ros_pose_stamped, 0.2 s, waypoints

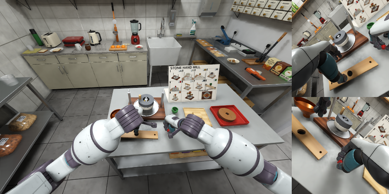R 495 -146 38, 0 0 -100, 96 29 0, 8, tips 21 45 153, 34 72 154, 9 73 155. L 487 57 122, 1 7 -100, -100 2 0, 75, tips 22 -10 153, 33 -106 155, 9 -106 155. Base. Head 1 44. Camera 131 0 687, 72 1 -69, 1 -100 0
right_pose: {position: {x: 0.4946, y: -0.1463, z: 0.0379}, orientation: {x: -0.596, y: -0.803, z: 0.000, w: 0.003}}
right_gripper: {position: 0.0075}
right_thumb: {thumb_x: 0.0214, thumb_y: 0.0445, thumb_z: 0.1532}
right_index: {index_x: 0.0336, index_y: 0.0724, index_z: 0.1543}
right_middle: {middle_x: 0.0087, middle_y: 0.0725, middle_z: 0.1548}
left_pose: {position: {x: 0.4870, y: 0.0573, z: 0.1222}, orientation: {x: -0.698, y: 0.715, z: 0.025, w: 0.028}}
left_gripper: {position: 0.0750}
left_thumb: {thumb_x: 0.0219, thumb_y: -0.0105, thumb_z: 0.1533}
left_index: {index_x: 0.0334, index_y: -0.1061, index_z: 0.1548}
left_middle: {middle_x: 0.0085, middle_y: -0.1056, middle_z: 0.1548}
base: {forward: 0.0000, left: 0.0000, turn_left: 0.000}
head: {pan: 0.009, tilt: 0.767}

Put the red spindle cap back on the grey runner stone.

right_pose: {position: {x: 0.5218, y: -0.1092, z: 0.1151}, orientation: {x: -0.596, y: -0.803, z: 0.001, w: 0.003}}
right_gripper: {position: 0.0000}
right_thumb: {thumb_x: 0.0223, thumb_y: 0.0568, thumb_z: 0.1496}
right_index: {index_x: 0.0327, index_y: 0.0676, index_z: 0.1527}
right_middle: {middle_x: 0.0081, middle_y: 0.0662, middle_z: 0.1518}
left_pose: {position: {x: 0.4747, y: 0.0637, z: 0.0564}, orientation: {x: -0.707, y: 0.706, z: 0.028, w: 0.031}}
left_gripper: {position: 0.0747}
left_thumb: {thumb_x: 0.0216, thumb_y: -0.0101, thumb_z: 0.1532}
left_index: {index_x: 0.0334, index_y: -0.1051, index_z: 0.1548}
left_middle: {middle_x: 0.0086, middle_y: -0.1053, middle_z: 0.1547}
base: {forward: -0.0002, left: -0.0002, turn_left: -0.001}
